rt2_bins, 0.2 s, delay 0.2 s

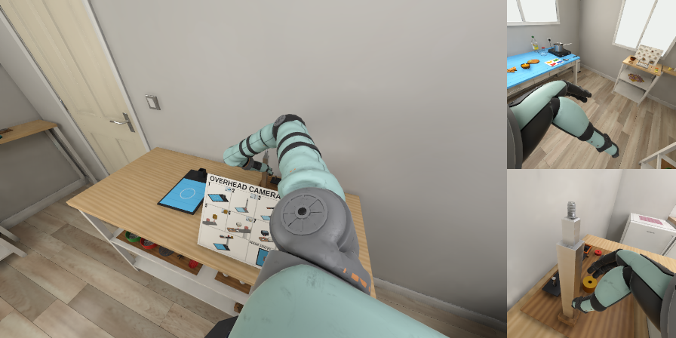R 319 -669 161, 9 -58 -81, -99 -15 0, 48, tips 13 9 105, 18 70 106, 3 70 105. L 434 301 551, 64 -40 -65, -43 -89 13, 81, tips 13 10 103, 18 -89 104, 3 -89 105. Base. Head -60 37. Camera 45 -77 674, 39 -69 -61, -87 -50 2

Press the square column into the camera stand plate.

0 129 120 117 128 128 128 141 128 135 128 128 122 128 128 122 128 128 128 128 128 128 128 0 128 128 128 128 128 128 128 128 128 128 128 128 128 128
